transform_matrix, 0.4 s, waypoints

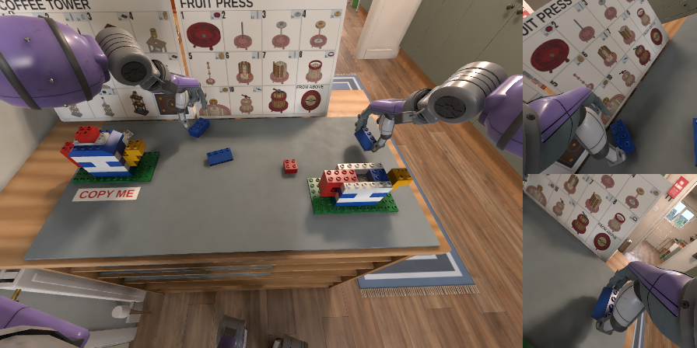R 602 -151 56, 1 0 -100, 90 44 1, 58, tips 15 11 124, 24 84 126, 6 84 125, -10 40 59. L 557 320 66, 0 0 -100, -99 15 0, 49, tips 15 -3 124, 15 -91 125, 6 -44 75, -10 -40 66. Base. Head 15 55. Camera 159 19 435, 55 15 -82, 26 -96 0
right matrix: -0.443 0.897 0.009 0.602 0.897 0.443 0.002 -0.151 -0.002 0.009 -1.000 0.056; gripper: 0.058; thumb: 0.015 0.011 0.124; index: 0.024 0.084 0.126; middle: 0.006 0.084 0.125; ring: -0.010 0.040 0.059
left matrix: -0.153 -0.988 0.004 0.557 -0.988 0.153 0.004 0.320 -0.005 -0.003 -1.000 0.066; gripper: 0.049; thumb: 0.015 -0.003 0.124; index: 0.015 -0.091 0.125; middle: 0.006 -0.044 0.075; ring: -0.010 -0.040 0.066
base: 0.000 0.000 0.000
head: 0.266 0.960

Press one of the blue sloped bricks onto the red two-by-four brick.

right matrix: -0.450 0.893 0.000 0.524 0.893 0.450 -0.002 -0.131 -0.002 -0.001 -1.000 0.116; gripper: 0.044; thumb: 0.016 0.030 0.122; index: 0.023 0.075 0.125; middle: 0.006 0.075 0.124; ring: -0.010 0.042 0.057
left matrix: -0.165 -0.986 -0.001 0.557 -0.986 0.165 -0.001 0.320 0.002 0.001 -1.000 0.060; index: 0.015 -0.090 0.125; middle: 0.007 -0.044 0.074
head: 0.261 0.960
